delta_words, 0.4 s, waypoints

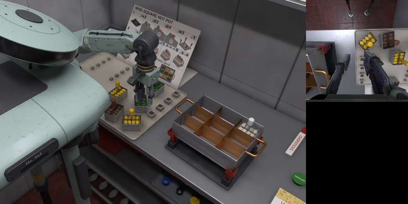R 0 766 879, 1 100 1, -76 0 65, 38. Base. Camera 945, 3 66 75, 100 -4 0

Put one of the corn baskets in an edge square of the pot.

R left 51 down 23 away 14 tipaway 0 B500500500
